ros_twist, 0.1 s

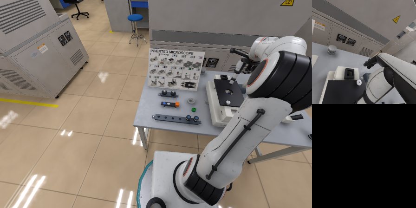R 687 -329 915, 0 0 -100, 85 -53 0, 136, tips 21 -16 175, 33 148 177, 9 149 178, -14 57 94, -30 56 85. Base. Camera 15 161 1435, 59 5 -80, 9 -100 0

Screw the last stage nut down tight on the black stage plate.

twist: {linear: {x: -0.002, y: -0.002, z: 0.020}, angular: {x: -0.11, y: -0.18, z: -0.04}}
gripper: {position: 0.130}
thumb: {thumb_x: 0.000, thumb_y: 0.071, thumb_z: 0.010}
index: {index_x: -0.001, index_y: -0.051, index_z: 0.007}
middle: {middle_x: 0.000, middle_y: -0.046, middle_z: 0.000}
ring: {ring_x: 0.000, ring_y: 0.000, ring_z: 0.000}
little: {little_x: 0.000, little_y: 0.000, little_z: 0.000}
cmd_vel: {linear: {x: 0.000, y: 0.000}, angular: {z: 0.00}}
